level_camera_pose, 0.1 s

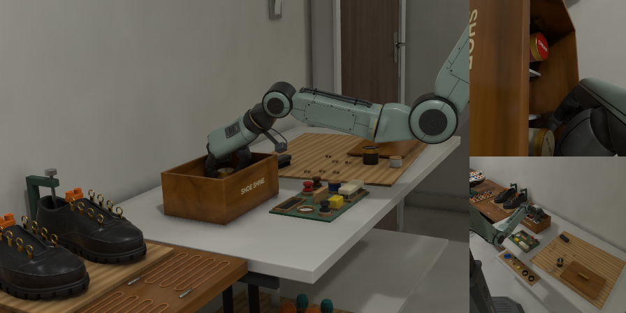R -45 416 1533, -8 79 61, -99 1 -14, 26, tips 20 25 148, 20 86 150, 8 54 75, -13 51 68. Base. Camera 481, -1 24 97, 100 5 0
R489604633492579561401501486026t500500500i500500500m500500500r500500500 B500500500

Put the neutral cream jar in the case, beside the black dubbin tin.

R489606634492579561401501485010t501518496i502482496m500500501
